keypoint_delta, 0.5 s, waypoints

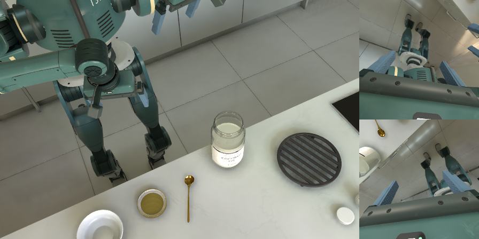R -203 667 541, 5 98 20, -100 6 -2, 110. L -62 554 714, -34 93 11, -69 -17 -70, 110. Camera 920, -7 81 59, 100 8 0

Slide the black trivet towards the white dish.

R518537488513495480557459630 L591562472462435458337424527
